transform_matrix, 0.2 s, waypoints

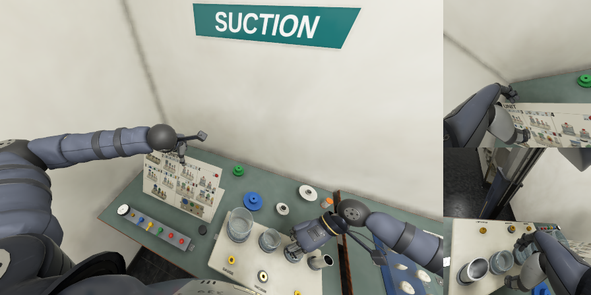R 280 -236 920, 3 2 -100, -55 84 0, 60, tips 15 9 124, 24 84 126, 7 84 126, -10 40 61, -22 39 56. L 480 241 1082, 0 0 -100, -94 -34 0, 64, tips 15 -7 125, 24 -86 125, 6 -86 125, -10 -41 66, -21 -39 60. Base. Camera 128 15 1540, 67 13 -73, 19 -98 0
right matrix: -0.835 -0.550 0.027 0.280 -0.550 0.835 0.018 -0.236 -0.032 0.000 -0.999 0.920; gripper: 0.060; thumb: 0.015 0.009 0.124; index: 0.024 0.084 0.126; middle: 0.007 0.084 0.126; ring: -0.010 0.040 0.061; little: -0.022 0.039 0.056
left matrix: 0.343 -0.939 0.002 0.480 -0.939 -0.343 -0.002 0.241 0.002 -0.001 -1.000 1.082; gripper: 0.064; thumb: 0.015 -0.007 0.125; index: 0.024 -0.086 0.125; middle: 0.006 -0.086 0.125; ring: -0.010 -0.041 0.066; little: -0.021 -0.039 0.060
base: 0.000 0.000 0.000

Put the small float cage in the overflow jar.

right matrix: -0.812 -0.584 0.017 0.319 -0.583 0.812 0.013 -0.235 -0.022 0.001 -1.000 0.926; thumb: 0.015 0.009 0.125; ring: -0.010 0.040 0.065; little: -0.021 0.039 0.059
left matrix: 0.343 -0.939 0.001 0.480 -0.939 -0.343 -0.002 0.241 0.002 0.000 -1.000 1.082; thumb: 0.015 -0.007 0.124; middle: 0.006 -0.087 0.125; little: -0.021 -0.039 0.059
